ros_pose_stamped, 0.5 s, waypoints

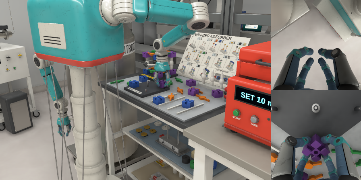R 364 -229 906, 0 0 -100, 97 -25 0, 35, tips 0 -24 122, 24 0 122, 0 24 122, -24 0 123. L 82 341 532, 0 0 -100, 0 -100 0, 20, tips 0 17 123, 17 0 123, 0 -17 123, -17 0 123. Base. Camera -755 -1005 1361, 71 62 -34, 64 -76 -4
right_pose: {position: {x: 0.3640, y: -0.2293, z: 0.9062}, orientation: {x: 0.792, y: 0.610, z: 0.000, w: 0.000}}
right_gripper: {position: 0.0349}
right_thumb: {thumb_x: 0.0000, thumb_y: -0.0240, thumb_z: 0.1223}
right_index: {index_x: 0.0242, index_y: 0.0000, index_z: 0.1224}
right_middle: {middle_x: 0.0000, middle_y: 0.0243, middle_z: 0.1224}
right_ring: {ring_x: -0.0240, ring_y: 0.0000, ring_z: 0.1227}
left_pose: {position: {x: 0.0817, y: 0.3413, z: 0.5324}, orientation: {x: -1.000, y: 0.000, z: 0.001, w: 0.000}}
left_gripper: {position: 0.0199}
left_thumb: {thumb_x: 0.0000, thumb_y: 0.0168, thumb_z: 0.1231}
left_index: {index_x: 0.0168, index_y: 0.0000, index_z: 0.1232}
left_middle: {middle_x: 0.0000, middle_y: -0.0165, middle_z: 0.1232}
left_ring: {ring_x: -0.0168, ring_y: 0.0000, ring_z: 0.1232}
base: {forward: 0.0000, left: 0.0000, turn_left: 0.000}

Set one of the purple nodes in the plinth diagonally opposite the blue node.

right_pose: {position: {x: 0.3644, y: -0.2291, z: 0.9023}, orientation: {x: 0.792, y: 0.611, z: 0.000, w: 0.000}}
right_gripper: {position: 0.0383}
right_thumb: {thumb_x: 0.0000, thumb_y: -0.0262, thumb_z: 0.1223}
right_index: {index_x: 0.0266, index_y: 0.0000, index_z: 0.1225}
right_middle: {middle_x: 0.0000, middle_y: 0.0266, middle_z: 0.1222}
right_ring: {ring_x: -0.0261, ring_y: 0.0000, ring_z: 0.1226}
left_pose: {position: {x: 0.0808, y: 0.3409, z: 0.5331}, orientation: {x: -1.000, y: 0.000, z: 0.001, w: 0.000}}
left_thumb: {thumb_x: 0.0000, thumb_y: 0.0169, thumb_z: 0.1231}
left_index: {index_x: 0.0171, index_y: 0.0000, index_z: 0.1233}
left_middle: {middle_x: 0.0000, middle_y: -0.0164, middle_z: 0.1235}
left_ring: {ring_x: -0.0171, ring_y: 0.0000, ring_z: 0.1233}
base: {forward: -0.0010, left: 0.0000, turn_left: 0.000}
